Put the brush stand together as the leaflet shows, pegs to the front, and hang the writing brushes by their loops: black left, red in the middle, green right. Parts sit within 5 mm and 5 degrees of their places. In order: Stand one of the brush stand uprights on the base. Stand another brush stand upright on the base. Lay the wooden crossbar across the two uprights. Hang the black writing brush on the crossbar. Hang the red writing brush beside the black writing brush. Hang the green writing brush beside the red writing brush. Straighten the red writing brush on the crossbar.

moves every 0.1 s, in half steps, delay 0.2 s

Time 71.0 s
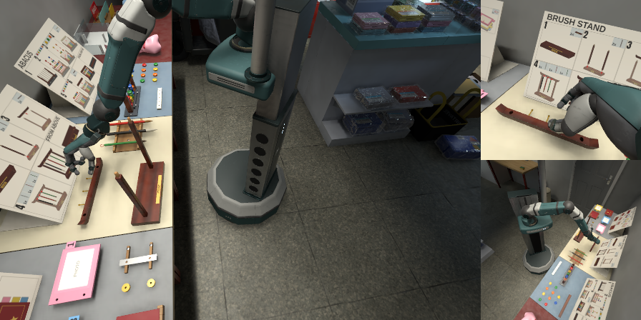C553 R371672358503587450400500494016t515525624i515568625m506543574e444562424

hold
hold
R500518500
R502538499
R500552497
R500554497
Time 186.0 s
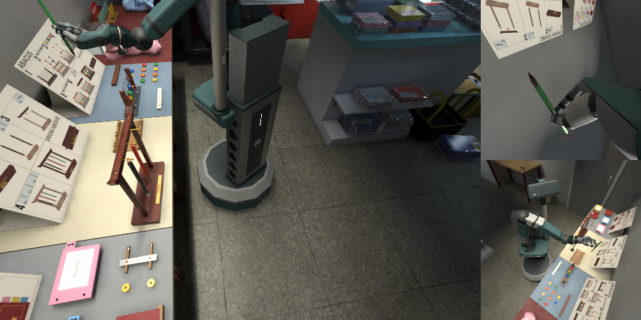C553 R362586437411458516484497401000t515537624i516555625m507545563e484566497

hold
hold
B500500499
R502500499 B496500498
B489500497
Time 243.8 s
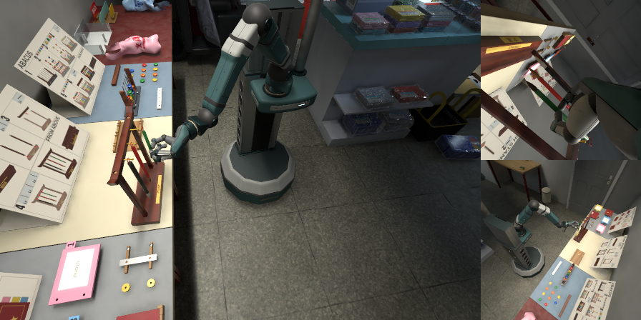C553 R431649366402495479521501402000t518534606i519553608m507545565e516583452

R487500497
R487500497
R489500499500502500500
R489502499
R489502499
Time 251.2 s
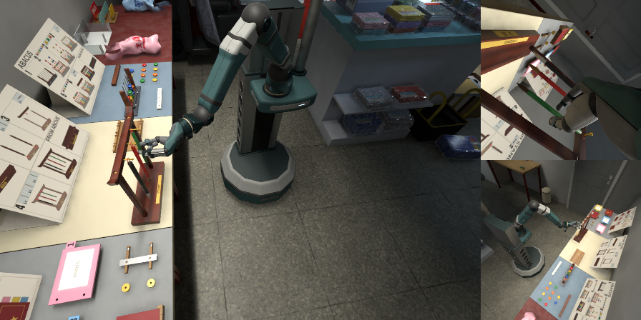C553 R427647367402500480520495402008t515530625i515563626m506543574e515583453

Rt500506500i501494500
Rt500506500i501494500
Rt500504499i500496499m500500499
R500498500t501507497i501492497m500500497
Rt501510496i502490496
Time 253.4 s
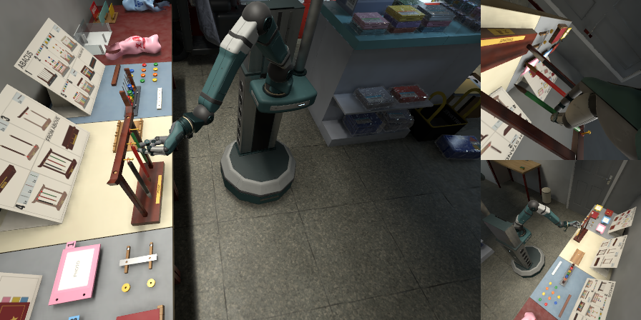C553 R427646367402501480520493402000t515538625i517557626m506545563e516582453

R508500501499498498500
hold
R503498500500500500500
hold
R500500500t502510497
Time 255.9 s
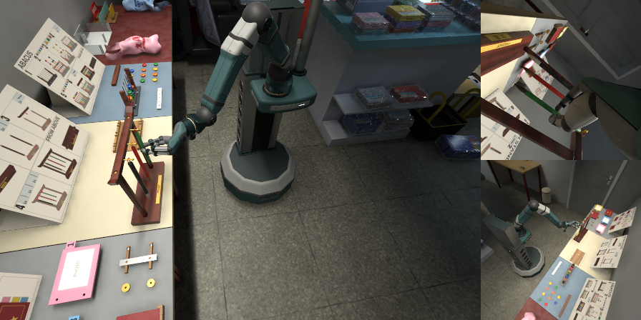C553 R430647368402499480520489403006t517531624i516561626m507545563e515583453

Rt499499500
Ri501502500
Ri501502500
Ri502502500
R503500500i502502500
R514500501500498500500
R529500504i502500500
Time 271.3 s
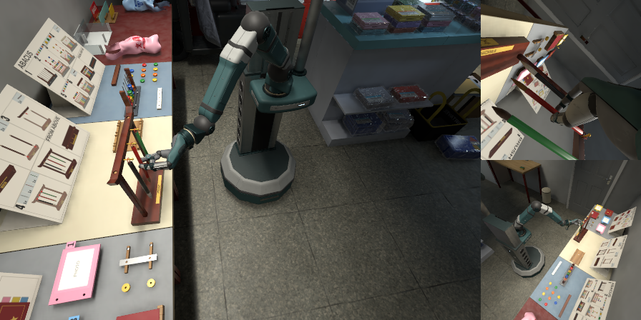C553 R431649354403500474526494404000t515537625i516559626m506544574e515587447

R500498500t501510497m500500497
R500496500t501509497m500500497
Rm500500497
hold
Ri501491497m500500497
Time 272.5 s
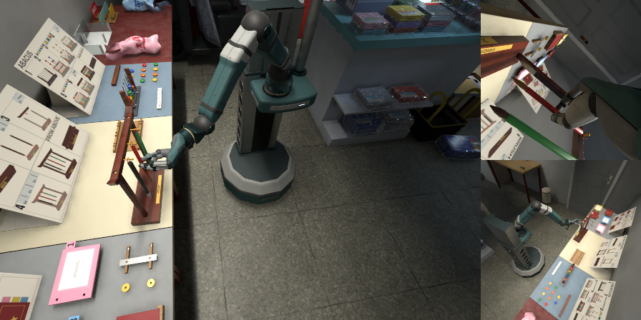C553 R431648354403500474526494404000t515538624i516559625m506545563e515587447

hold
Rt501504498m500499502
hold
Rt501504499m500500502
Rt500504499
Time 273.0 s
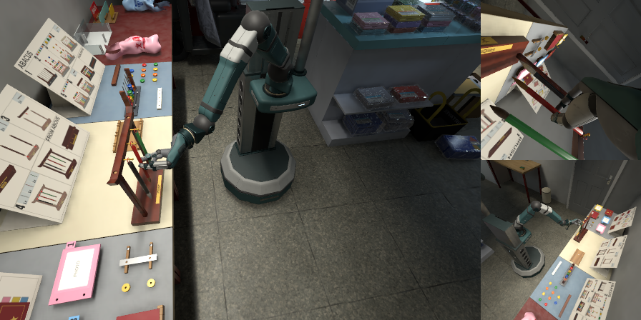C553 R431648354403500474526494404000t516538624i516559626m506544566e515587447

hold
R501498502503500500500
Ri501496498
R501496502504500502500
R501498502
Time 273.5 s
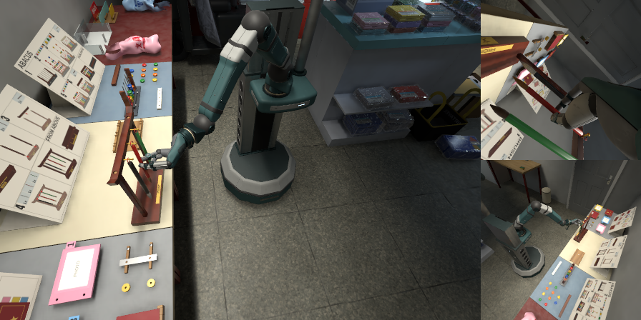C553 R431648354403500474526495403000t515537624i516559626m506544567e515586448

hold
R501500502501500502500
hold
hold
Rt500506499i500494499m500499501
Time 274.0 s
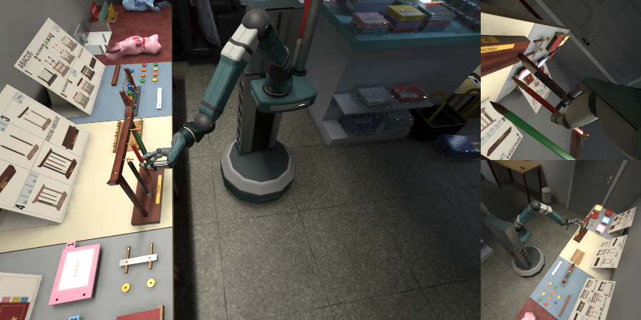C553 R431648354403499474526497403000t515537624i516559625m506544567e515586448

Rt501509498i501491498m500500499
Rt501509497m500500497
Rt501510497i502490497
Rm500500497
hold
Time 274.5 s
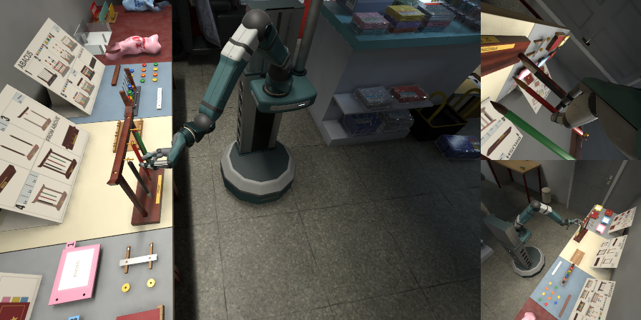C553 R431648354403499474526497403000t515538624i516559626m506544565e515586448

Rt501509497m500501498
hold
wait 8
R504500502
R507500505
R509498505
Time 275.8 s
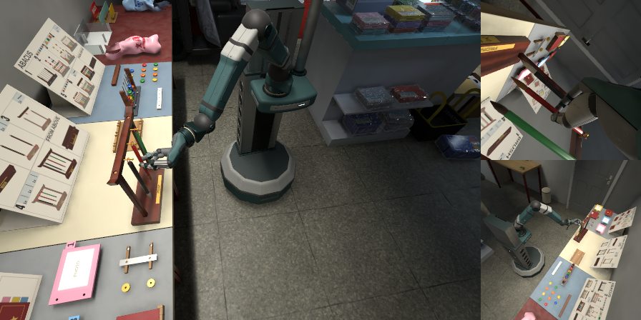C553 R432648355403499474526497403000t515538624i516559626m506545563e515586448

R510498502
R514500501500498500500
R517500502
R524498504500498500500
R531500506500496500500
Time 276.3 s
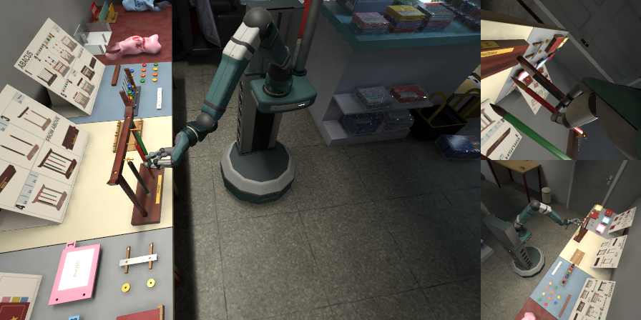C553 R435648355404499473527497404000t515538624i516559626m506545563e517585449

R534500506500496500500
R532500504500496500500
R521498503
R507500502
hold
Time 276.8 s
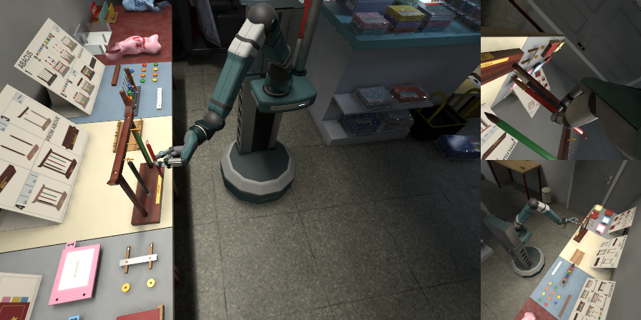C553 R442647356405499470530497405000t515538624i516559626m506545563e520582450

hold
B499500501
B492500506
B479500517
B463499529
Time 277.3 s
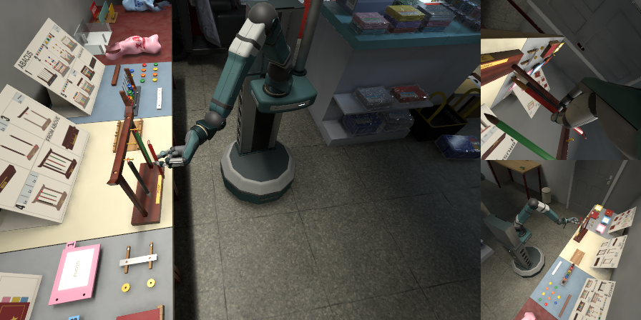C553 R443648356405499470530498405000t515538624i516559626m506545563e520582451

R501496504 B451498539
R503498500 B442498545
B439498546
B439498546
B445498543
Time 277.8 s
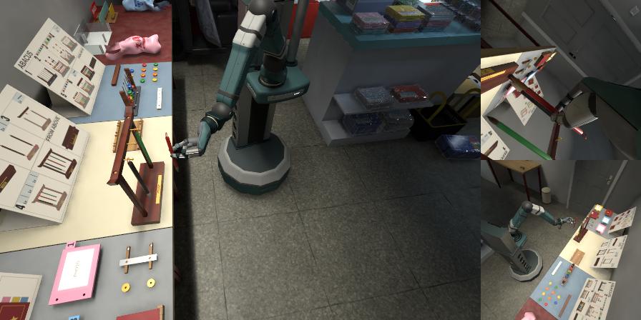C553 R456647368410499457543497410000t515538624i516559626m506545563e519582472

B455498536
B469499525
B485500511
R499502498
hold
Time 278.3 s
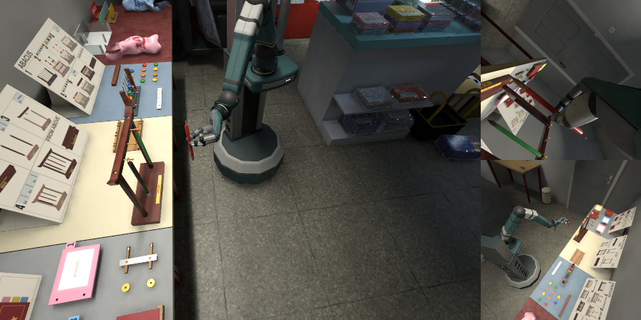C553 R465647378415499447553497415000t515538624i516559626m506545563e517582488

hold
hold
hold
R486500483500502500500
R468500467
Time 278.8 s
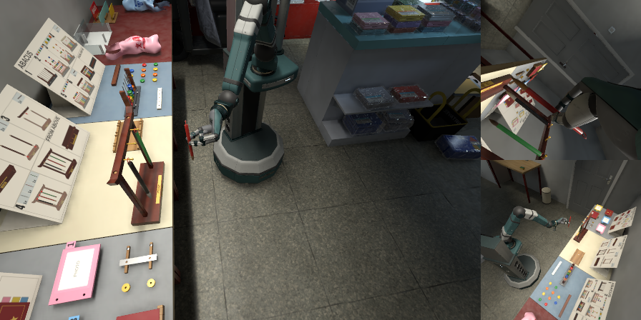C553 R465648378415499448552497415000t515538624i516559626m506545563e517582488

R451502450497504500500
R443500441497504500500
R438500437497506500500
R436500439499506498500
R437500446499506498500
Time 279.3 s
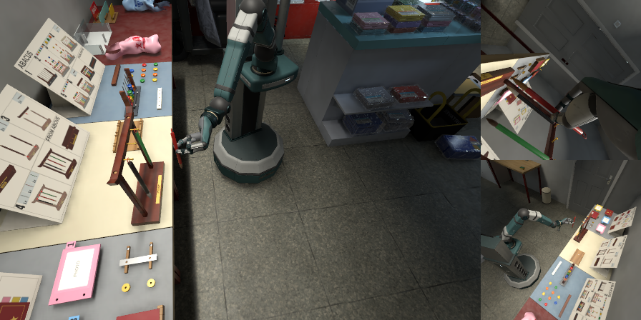C553 R452648365413498451549496413000t515538624i516559626m506545563e511590480

R440500453
R446500467498504501500
R458500481498504501500
R477498491
hold
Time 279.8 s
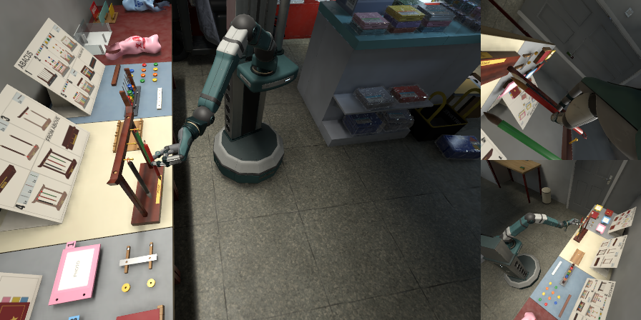C553 R437648355411498455545495411000t515538624i516559626m506545563e505601473

hold
hold
R497500500
R493500501500500500500
R488500502500502500500
R487500500
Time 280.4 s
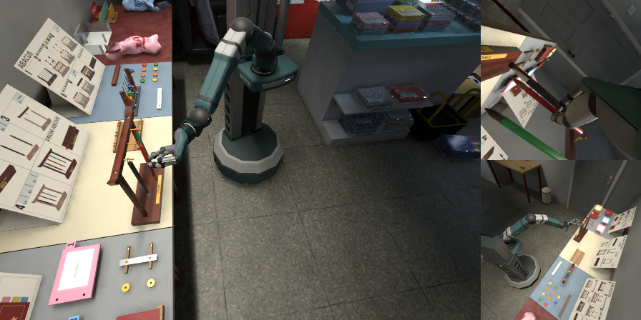C553 R436648355410498456544495411000t515538624i516559626m506545563e504602473

R489500499
R490500498
R489500499500502500500
R487500497
R487500497
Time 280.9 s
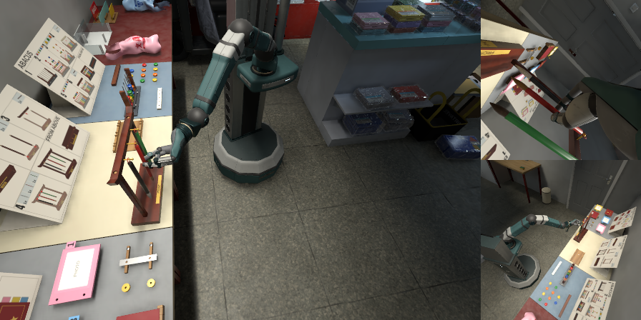C553 R433648355410498457543495410000t515538624i516559626m506545563e503603472

R492502499
R494506499
hold
hold
hold
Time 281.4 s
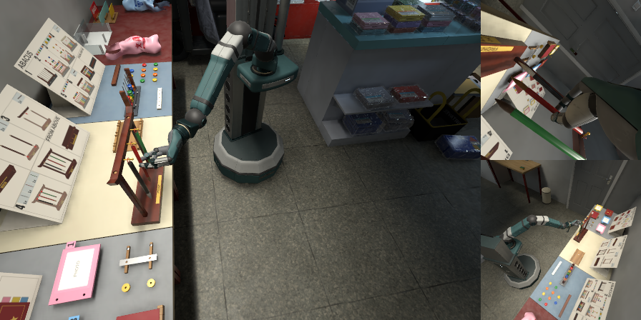C553 R430649354409498458543495410000t515538624i516559626m506545563e502605472

Rt500501499i500498499
Rt502498499i499502500
Rt503498499
Rt504498499i499502500
Rt502495500i500502500
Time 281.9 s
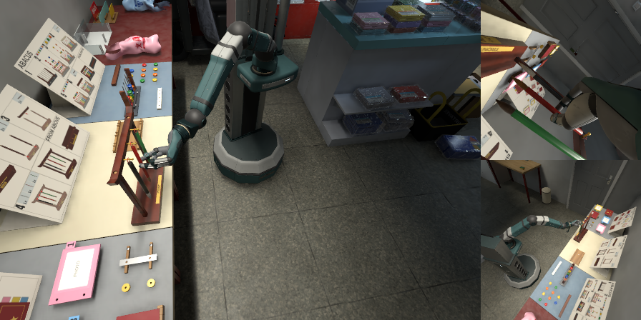C553 R430649354409498458543495410002t517536624i516561626m507545563e502605472

Rt498493501i500502500
Ri501503500
Rt497497501
Rt498499500i501502500
Ri501501500
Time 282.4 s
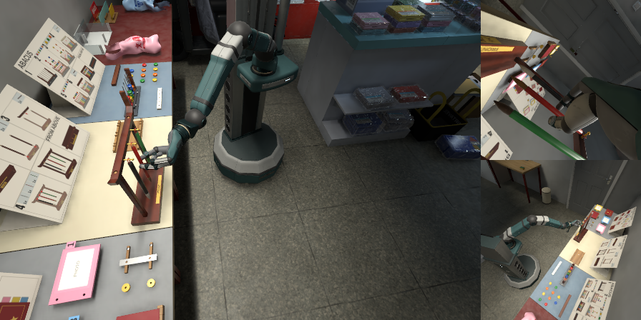C553 R430649354410498458543495410011t516529625i516564626m507545563e502605472

hold
Ri502500500
R503500500
R512500505
R526500509500498500500i502500500
R540500514500496500500
R551500515500494500500
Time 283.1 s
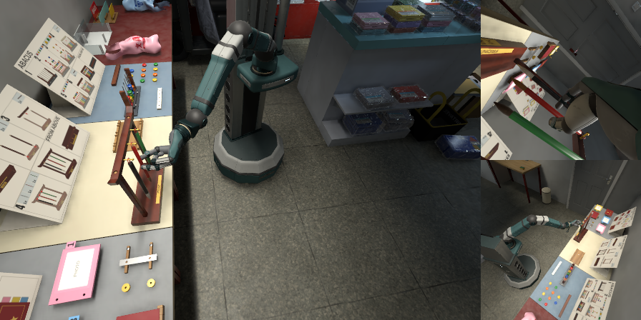C553 R433649355410498457543495410011t515529624i519565626m507545563e503603472

R562500516500492500500i501500500
R571500516500492500500
R574500517500492500500
R569500518500492500500
R560500515500492500500
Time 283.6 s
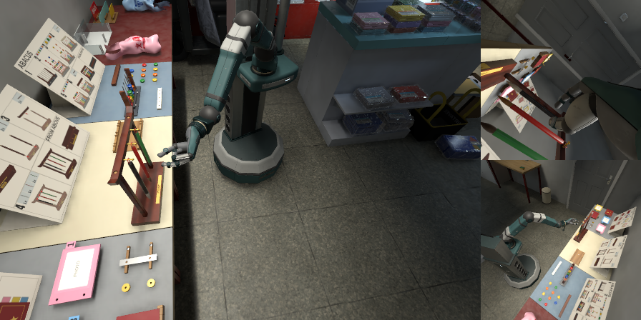C553 R449649359413498451549495413011t515529624i521565626m507545563e509595476

R547500513500494500500
R526500507
hold
hold
hold
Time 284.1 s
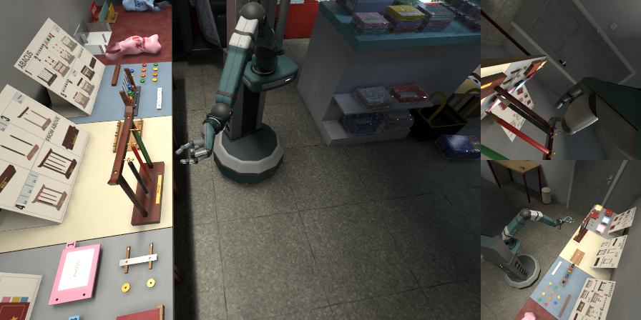C553 R459649362415498447553495415011t515529624i521565626m507545563e513591478

hold
hold
hold
hold
hold
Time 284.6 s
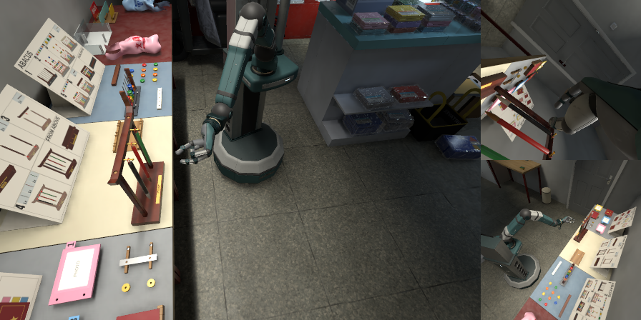C553 R459649362415498447553495415011t515529624i521565626m507545563e513592478

hold
hold
hold
hold
hold
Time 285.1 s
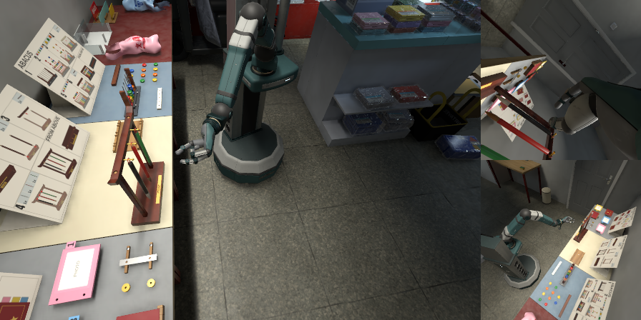C553 R459649362415498447553495415011t515529624i521565626m507545563e513592478

done
